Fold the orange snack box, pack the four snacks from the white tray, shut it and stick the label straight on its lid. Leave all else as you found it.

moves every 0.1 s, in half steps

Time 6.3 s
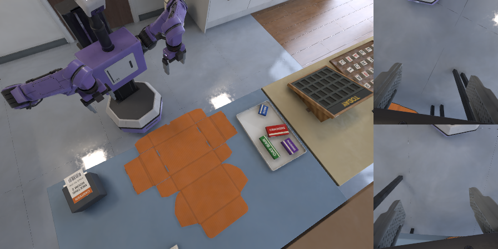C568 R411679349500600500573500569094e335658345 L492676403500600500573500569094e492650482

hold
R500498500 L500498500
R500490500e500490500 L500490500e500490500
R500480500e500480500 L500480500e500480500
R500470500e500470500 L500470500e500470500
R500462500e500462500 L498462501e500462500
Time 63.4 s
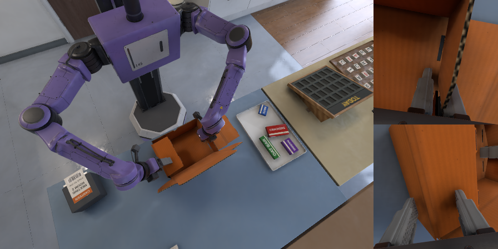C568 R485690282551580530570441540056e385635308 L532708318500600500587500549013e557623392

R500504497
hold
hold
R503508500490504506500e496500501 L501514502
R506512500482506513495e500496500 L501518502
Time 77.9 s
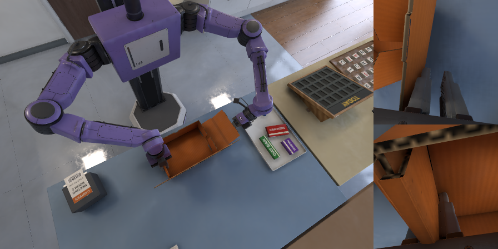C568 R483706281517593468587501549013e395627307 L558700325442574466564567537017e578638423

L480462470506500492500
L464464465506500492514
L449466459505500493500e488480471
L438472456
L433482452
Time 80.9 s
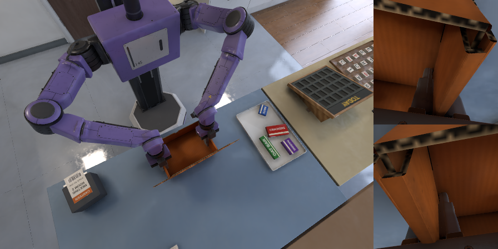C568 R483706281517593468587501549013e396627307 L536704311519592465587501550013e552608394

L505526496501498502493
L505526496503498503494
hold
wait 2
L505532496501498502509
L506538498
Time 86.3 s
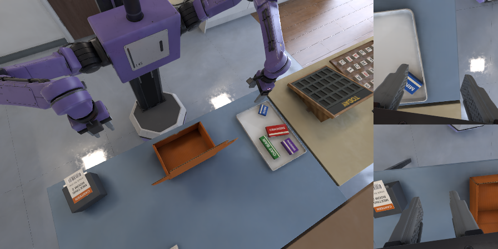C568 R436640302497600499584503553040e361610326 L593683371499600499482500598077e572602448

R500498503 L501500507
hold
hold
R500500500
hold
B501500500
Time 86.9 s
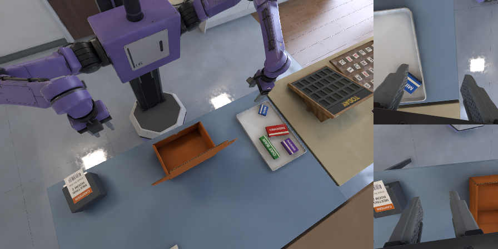C568 R436639303497600499584503553040e361610327 L594683371499600499482500598077e572602448

B509500500
B522500500
R503502495501500502500 B537500500
B548500500
B556500500
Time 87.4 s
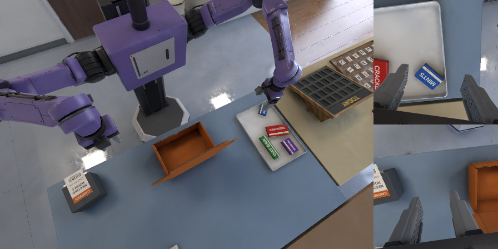C568 R445639288497600499584503553040e369609315 L603683357499600499482501598077e580602436

B559500500
B558500500
B553500500
B545500500
B533500500
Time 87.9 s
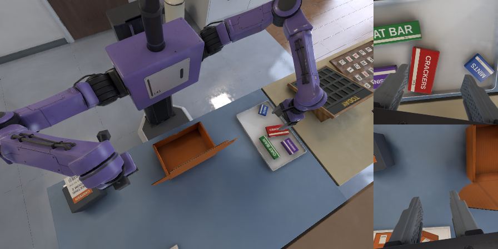C568 R461640264497600499584503553040e384609290 L618683332499600500482500598077e595602412

B518500500
hold
hold
hold
hold
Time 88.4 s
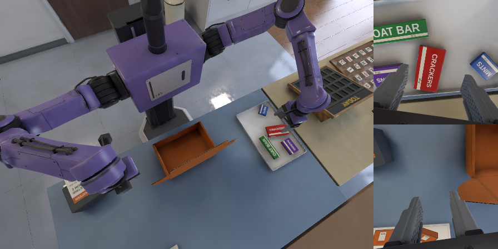C568 R461639263497600499584503553040e387609286 L619683331499600499482501598077e598602408

hold
hold
hold
hold
hold
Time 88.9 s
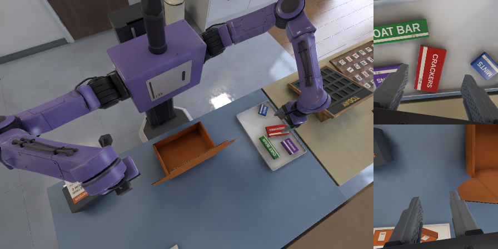C568 R462639263497600499584503553040e387609286 L619683331499600499482500598077e598602408

hold
L517524498
L533546498
L543564498502502499500
L539570496
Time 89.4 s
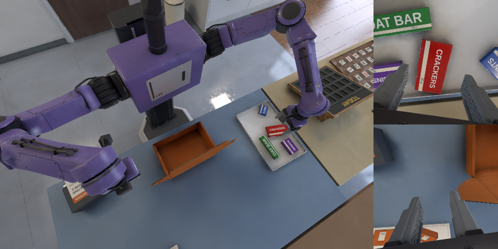C568 R462639262497600499584503553040e387609286 L625691330499600500483500599077e599605405

L529574497e515534474
L517574498e513534478
L508564501e510526484
L504550499e507520486
L502528499
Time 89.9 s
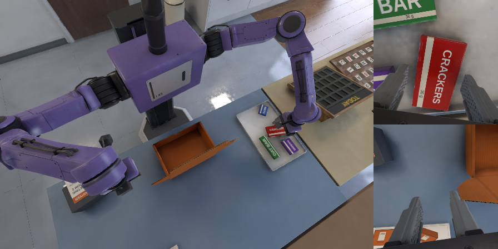C568 R462639262497600499584503553040e387609286 L628706330499600500483500599077e602611399

hold
L500502500
hold
hold
L500500500500500500474
hold
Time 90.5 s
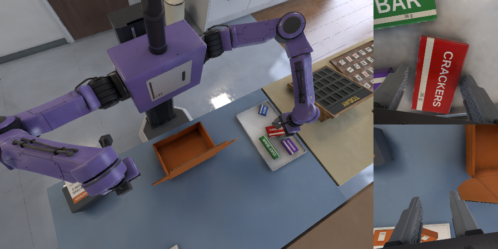C568 R462639262497600499584503553040e387609286 L628707330500600500483500599077e602612399

hold
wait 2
L500500500500500500492
L500496500
L500472500500500500504
L500448500
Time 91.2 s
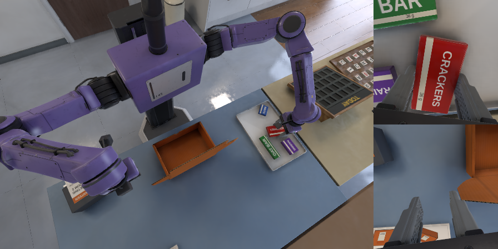C568 R462639262497600499584503553040e387609286 L628704330500600500483500599056e602612400

L500430500
L497430500e492478518
L499452498
L500478500
hold
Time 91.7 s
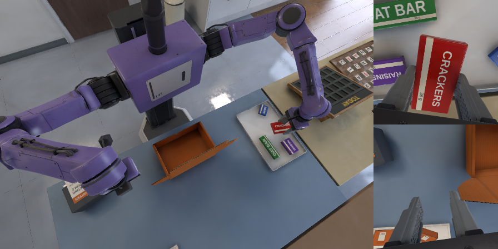C568 R462639262497600499584503553040e387609286 L628693330499600500483500599056e600607403

hold
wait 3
L499500498
L497498500
L497498500
hold
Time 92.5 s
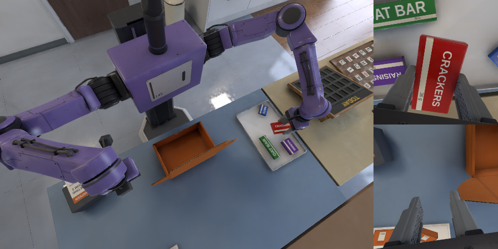C568 R462639262497600499584503553040e387609286 L628693330500600500483500599056e600607403

hold
L474458494500510500500
L443418486500524500500
L404406477500540500500e479458515
L376426475500550500500e481466506
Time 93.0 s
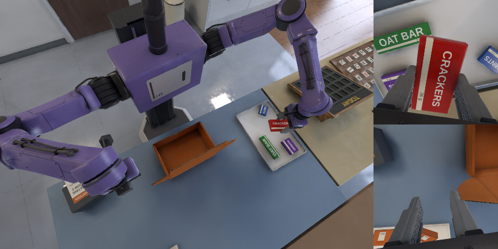C568 R462639262497600499584503553040e387609286 L616680327500600500500500600056e597602405

L360452475501554502500e483472499
L354468480501556502500e484472493
L351482488501556502500e485476489
L347490497500558500500e486478483
L345498504501558502500e485480476
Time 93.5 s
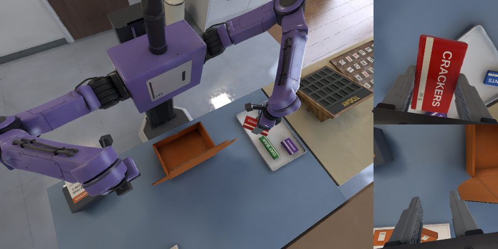C568 R462639262497600499584503553040e387609286 L582674323501600500544500590056e594596403

L345500504500558503500e481478466
L347500502500558503500e477476454
L347500497500558503500e472476440
L351500477500556503500e464478415
L357500454500554503500e454484394
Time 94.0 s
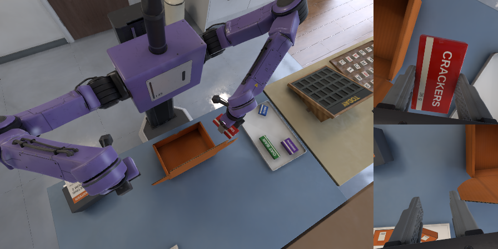C568 R462639263497600499584503553040e387609286 L548674321501600500579499561056e587590391

L365500431500540503500e438490382
L371506421500526503500e428498382
L391538428e432512390
L415572444e444528401
L451596468e466538424
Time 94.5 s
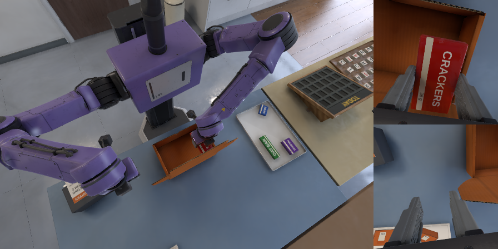C568 R461639262497600499584503553040e387609286 L523683305500600501588499548056e573590364

L480602486e483540443
L496604498e493542456
L498600501e493542458
L498580501e493536467
L500556500e495526478
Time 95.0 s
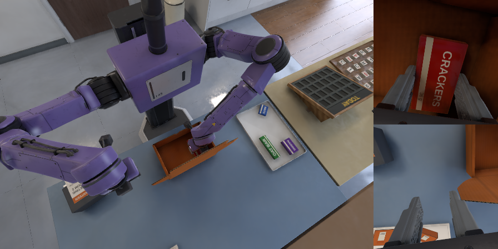C568 R462639262497600499584503553040e387609286 L522704304500600501588500548056e570599353

L500530500
hold
hold
hold
hold
L500500500500500500510
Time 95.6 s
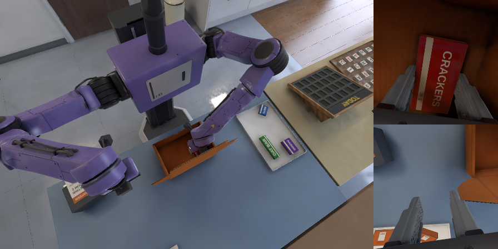C568 R462639262497600499584503553040e387609286 L522707304500600500588500548056e569601351

hold
hold
hold
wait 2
L501470502
L501418502e509462535
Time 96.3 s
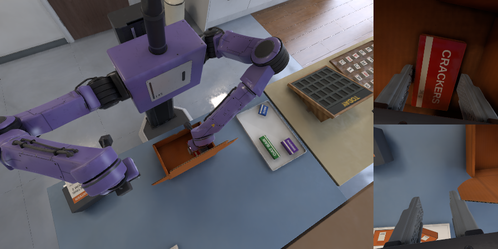C568 R462639262497600499584503553040e387609286 L522704304500600500588500548066e569601352

L500374500e513446552
L500356503e511444559
L519368516500502500497e520450570
L551396538e542462585
L588434559e562482600
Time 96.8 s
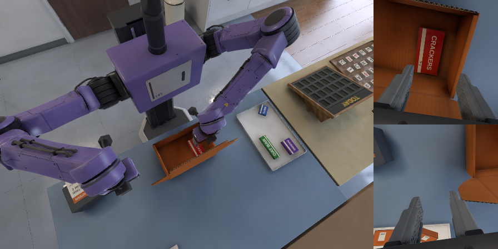C568 R461639262497600499584503553040e387609286 L527675308499600499588501547063e574589367

L614468571e575502609
L629490558503500500497e574522602
L639500531e566534583
L644502503e554540559
L647502484e542540543
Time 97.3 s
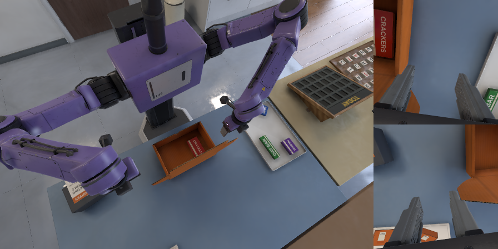C568 R462639262497600499584503553040e387609286 L558673317499600500588501547060e590593389

L649502477500500497496e534540531
L649504477e528538521
L650512485e527540516
L648526494e526542515
L646538507e526546515
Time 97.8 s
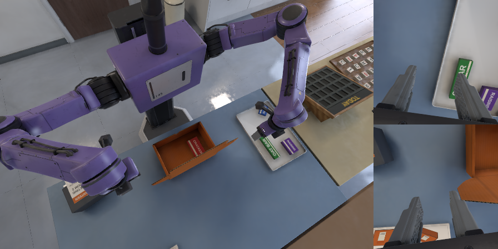C568 R462639262497600499584503553040e387609286 L591676313499600500588501547056e598603395

L644548514e523546515
L615540515e518538508
L567526511
hold
hold
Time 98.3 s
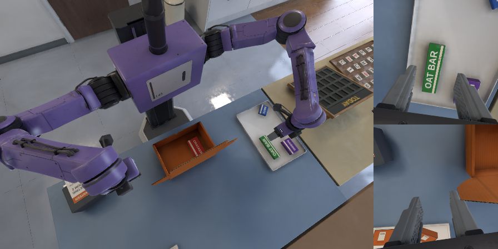C568 R462639262497600499584503553040e387609286 L610682316499600500588501547056e601610398

L500498500502500499500
hold
hold
hold
L507524484
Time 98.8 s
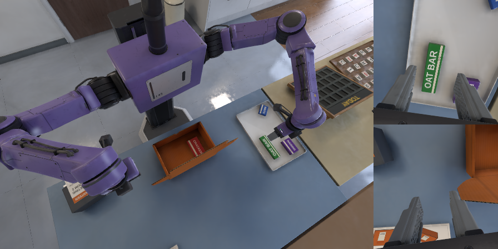C568 R462639262497600499584503553040e387609286 L610682316500600500588500547056e601610397

L514548467
L517568459
L516572460
L511576472e503536461
L506576482
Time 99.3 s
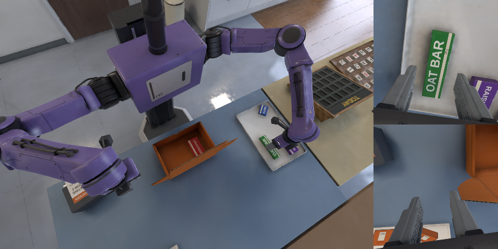C568 R462639262497600499584503553040e387609286 L613698308499600501588500547056e601615386

L503566492
L502552496
L502530499
hold
hold
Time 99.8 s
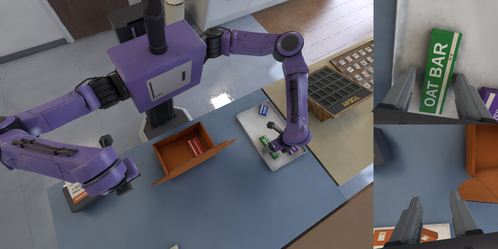C568 R462639262497600499584503553040e387609286 L614707307500600501588500547056e601620383

hold
L500500500500498500473
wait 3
L498500501500500500491
hold
L500496500
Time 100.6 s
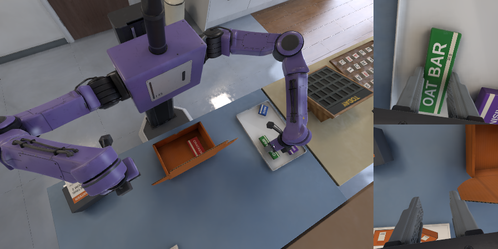C568 R462639262497600499584503553040e387609286 L613707307500600500588500548035e601619383

L500474500
L500448500
L500430500e497476515
L500430500e497478515
L500452500
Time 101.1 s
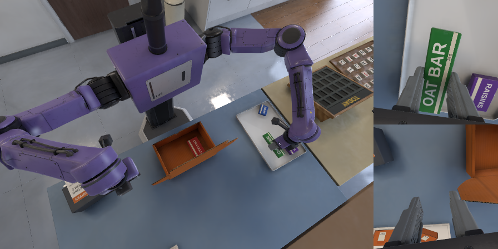C568 R462639262497600499584503553040e387609286 L613694307500600500588500548035e601615386

L500478500
hold
hold
hold
L475458511
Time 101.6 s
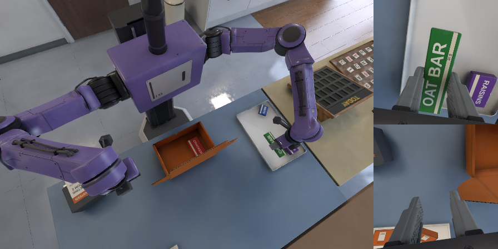C568 R462639262497600499584503553040e387609286 L613693307500600501588500548035e601614386

L446420520
L410410533e490450550
L385430544e492460552
L370452548
L364464548
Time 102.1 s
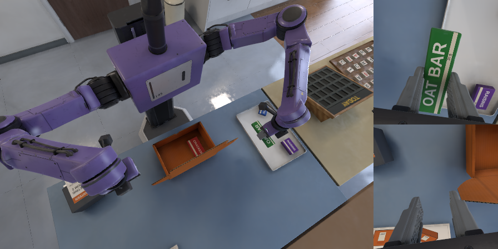C568 R462639262497600499584503553040e387609286 L590676315501600500588500548035e599605396

L361478543
L356488541e481466506
L354496541e479468491
L355498540e473464481
L355500540e467458470
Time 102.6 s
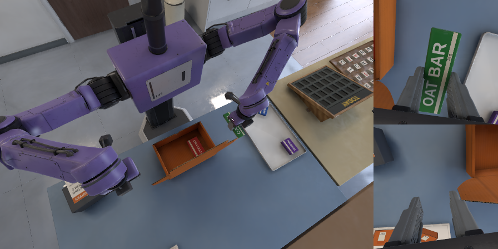C568 R462639262497600499584503553040e387609286 L557674324501600500588499548035e593596397

L356500534e458454460
L357500512e446454433
L364500480e432460411
L377500439e425474391
L391502409e420490385
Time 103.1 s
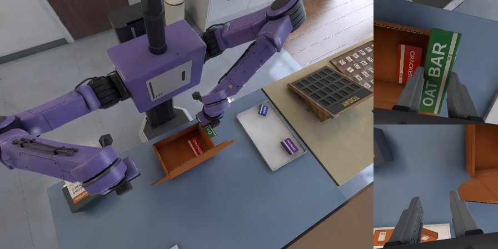C568 R462639262497600499584503553040e387609286 L527674320501600501588499548035e580586380

L398500393e417506384
L403506390e416518393
L416536406e425532403
L435572427e440544415
L461596457e461548433
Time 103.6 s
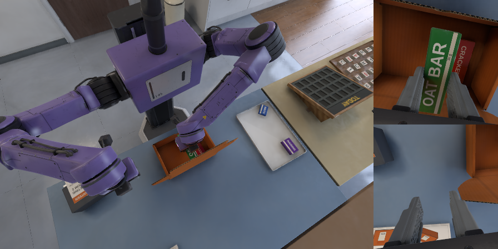C568 R461639262497600499584503553040e387609286 L508682299500600502588499548035e562591355

L484604482e480546452
L497604497e489544462
L498600501e490544467
L498580501e489536472
L498556501e493526482
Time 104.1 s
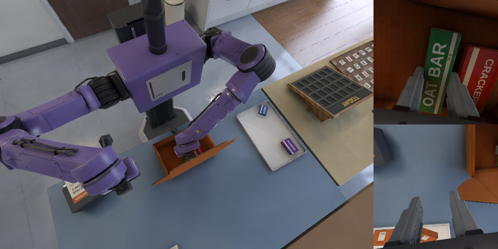C568 R462639262497600499584503553040e387609286 L507704297500600501588500548035e558601345

L498528501
L501512502
hold
L500500500
hold
L500500500500500500510
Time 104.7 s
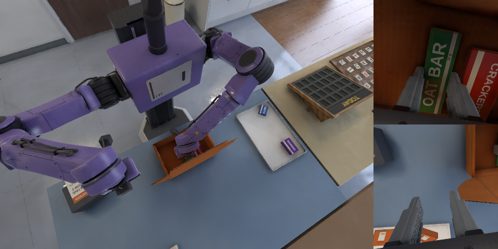C568 R462639262497600499584503553040e387609286 L507707297500600500588500548035e557603344

L500500500500500500509
hold
hold
hold
hold
L500490500
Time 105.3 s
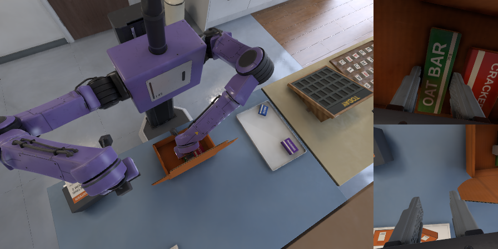C568 R462639262497600499584503553040e387609286 L507707297500600500588500548044e557603344

L500448500
L500398500500504500500e517454535
L501366502500522500500e528452545
L507362505500546500503e536462545
L537384518500566500500e560478551
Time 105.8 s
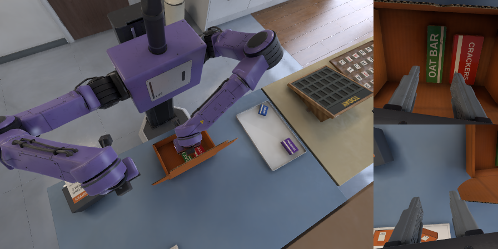C568 R461639262497600499584503553040e387609286 L508682298500600500595500531047e562595351

L571414534500576500503e585494562
L602456552502578499500e605516571
L620488560502580499504e613534580
L628506564502580499500e612548588
L630512565502580499504e605556597
